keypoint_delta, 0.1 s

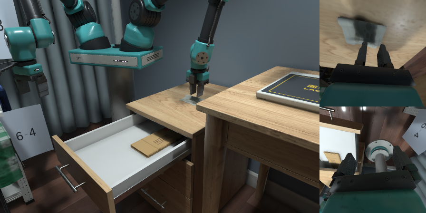R -485 260 775, 0 100 0, -91 0 42, 94. L 163 355 972, -3 100 3, 71 4 -70, 29. Camera 1011, -1 40 92, 100 3 0

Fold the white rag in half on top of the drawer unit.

R500500500 L505503490494501505502500499
